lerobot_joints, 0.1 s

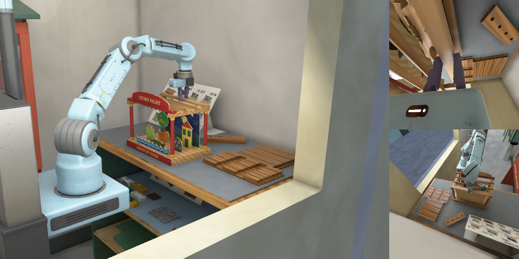R joints -32 49 -34 59 -3 94 66, 674 187 240, 1 -1 -100, 100 -2 1, 22. Torso joints 586. Camera -467 -1150 603, 64 71 -28, 75 -67 1
{"j1.pos": -32.0, "j2.pos": 48.9, "j3.pos": -33.9, "j4.pos": 58.6, "j5.pos": -3.1, "j6.pos": 93.7, "j7.pos": 65.9, "grip.pos": 31, "t1.pos": 586.1}

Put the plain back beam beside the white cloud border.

{"j1.pos": -31.9, "j2.pos": 48.8, "j3.pos": -33.9, "j4.pos": 58.7, "j5.pos": -3.0, "j6.pos": 93.7, "j7.pos": 65.8, "grip.pos": 50, "t1.pos": 586.1}
